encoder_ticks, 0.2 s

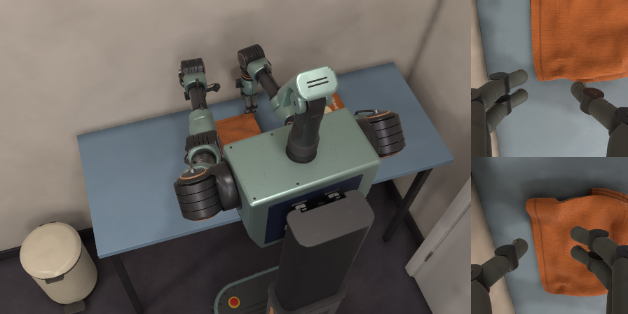R joints 40 -14 57 -8 -97 -168, 613 -104 112, 1 5 -100, -100 7 0, 45, tips 0 -32 146, 12 30 147, -12 31 147. L joints 46 -16 46 -9 -93 7, 624 68 113, 0 -5 -100, -100 7 0, 45, tips 0 32 146, 12 -31 147, -12 -31 146. Torso joints 803. Base. Camera -509 382 1616, 51 -20 -84, -36 -93 1
2506,1892,2695,1959,945,135,45,0,-32,146,12,30,147,-12,31,147,2570,1862,2574,1951,993,2130,45,0,32,146,12,-31,147,-12,-31,146,803,0,0,2048

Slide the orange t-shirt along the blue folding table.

2505,1893,2697,1959,945,135,45,0,-32,146,12,30,147,-12,31,147,2572,1862,2571,1951,995,2130,46,0,32,146,12,-31,146,-12,-31,146,778,0,0,2048
